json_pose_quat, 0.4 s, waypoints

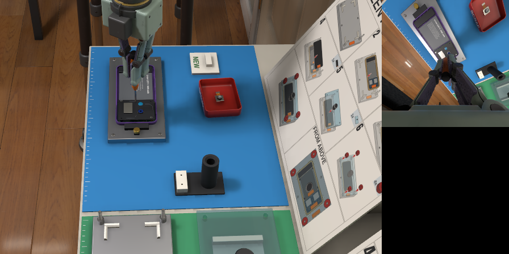R 721 27 120, 0 1 -100, 49 87 1, 9. Camera 1552 73 851, -69 5 -72, 2 100 5
{"arm": {"position": [0.721, 0.027, 0.120], "rotation": [0.001, -0.252, -0.968, -0.003], "gripper": 0.009}}

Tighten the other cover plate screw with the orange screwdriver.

{"arm": {"position": [0.710, 0.011, 0.119], "rotation": [0.000, 0.162, -0.987, -0.003], "gripper": 0.000}}
